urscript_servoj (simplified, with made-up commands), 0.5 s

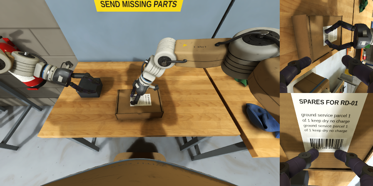R joints 94 1 -107 76 -50 13 -14, 415 43 90, -1 42 -91, -100 -5 -1, 25, tips 0 -21 145, 0 21 146. L joints 100 63 -110 102 -33 38 -122, 405 208 196, 5 -82 -57, 3 -57 82, 50, tips 0 34 146, 0 -33 147. Torso joints 499. Base. Head 0 53. Camera 96 2 560, 60 0 -80, 0 -100 0
right: servoj([1.6389, 0.0247, -1.8600, 1.3214, -0.8696, 0.2265, -0.2395])
right: rq_move(205)
right: set_thumb([0.000, -0.021, 0.145])
right: set_index([0.000, 0.021, 0.146])
left: servoj([1.7480, 1.0929, -1.9242, 1.7789, -0.5697, 0.6708, -2.1250])
left: rq_move(154)
left: set_thumb([0.000, 0.034, 0.146])
left: set_index([0.000, -0.033, 0.147])
set_torso([0.499])
set_base([0.000, 0.000, 0.0000])
set_head([0.0010, 0.9182])

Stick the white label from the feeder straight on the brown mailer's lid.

right: servoj([1.7233, 0.0617, -1.8505, 1.3866, -0.8891, 0.2792, -0.1911])
right: rq_move(203)
right: set_thumb([0.000, -0.021, 0.146])
right: set_index([0.000, 0.021, 0.147])
left: servoj([1.7501, 1.0939, -1.9232, 1.7823, -0.5709, 0.6693, -2.1231])
left: rq_move(153)
left: set_thumb([0.000, 0.033, 0.146])
left: set_index([0.000, -0.032, 0.147])
set_base([0.000, 0.000, 0.0001])
